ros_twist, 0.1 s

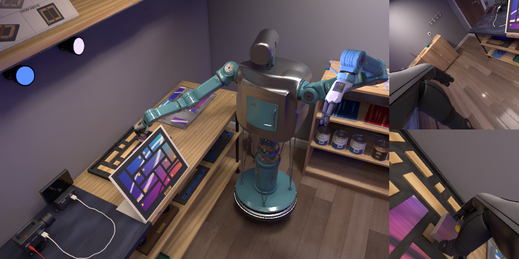R 560 -570 72, -13 -3 -99, 19 -98 0, 29, tips 15 16 124, 15 75 125, 6 45 62. L 386 416 510, 0 0 -100, -100 0 0, 96, tips 15 12 123, 21 -106 124, 4 -106 125. Base. Camera 1445 651 1271, -58 -52 -63, -61 79 -9

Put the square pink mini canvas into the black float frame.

right_twist: {linear: {x: 0.013, y: 0.004, z: -0.054}, angular: {x: 0.00, y: 0.00, z: 0.00}}
right_gripper: {position: 0.014}
right_thumb: {thumb_x: 0.000, thumb_y: 0.000, thumb_z: 0.000}
right_index: {index_x: 0.000, index_y: 0.000, index_z: 0.000}
right_middle: {middle_x: 0.000, middle_y: 0.000, middle_z: 0.000}
left_twist: {linear: {x: 0.000, y: 0.000, z: 0.000}, angular: {x: 0.00, y: 0.00, z: 0.00}}
left_gripper: {position: 0.096}
left_thumb: {thumb_x: 0.000, thumb_y: 0.000, thumb_z: 0.000}
left_index: {index_x: 0.000, index_y: 0.000, index_z: 0.000}
left_middle: {middle_x: 0.000, middle_y: 0.000, middle_z: 0.000}
cmd_vel: {linear: {x: 0.000, y: 0.000}, angular: {z: 0.00}}
